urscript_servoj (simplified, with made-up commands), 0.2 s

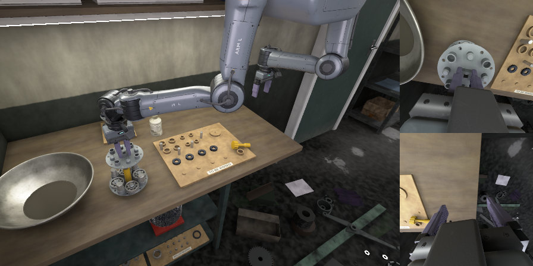R joints -19 -2 -5 108 69 -86 -65, 274 -281 1001, 0 0 -100, 0 -100 0, 94. L joints -3 -2 49 88 -16 -85 -41, 287 514 969, 0 -1 -100, -13 -99 1, 22. Torso joints 740. Base. Camera -345 695 1519, 60 -53 -60, -63 -77 4
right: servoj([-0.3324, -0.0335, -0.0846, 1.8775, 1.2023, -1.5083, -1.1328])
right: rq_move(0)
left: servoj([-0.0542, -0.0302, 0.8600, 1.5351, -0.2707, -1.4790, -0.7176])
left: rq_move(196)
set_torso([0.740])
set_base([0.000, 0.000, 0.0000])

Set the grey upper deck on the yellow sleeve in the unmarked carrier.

right: servoj([-0.3318, -0.0322, -0.0854, 1.8766, 1.2028, -1.5087, -1.1319])
left: servoj([-0.0455, -0.0147, 0.8718, 1.5168, -0.2747, -1.4750, -0.7251])
left: rq_move(255)
set_base([0.000, 0.000, -0.0003])
